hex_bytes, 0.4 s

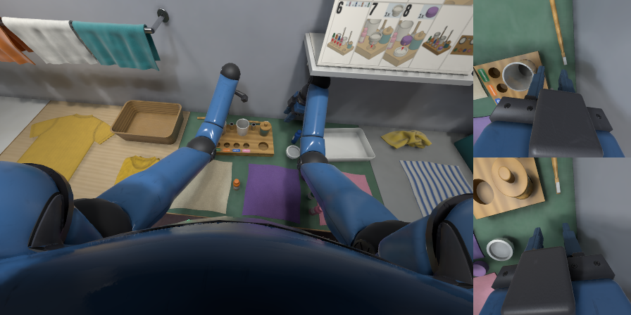R 257 607 563, -25 96 14, 10 -12 99, 41. L -76 597 600, -24 96 14, 42 -3 91, 30. Base. Camera 725, 0 88 47, 100 0 0

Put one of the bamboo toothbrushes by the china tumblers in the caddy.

80080080080080080091995E8298E283D80A4EAAD2800800800
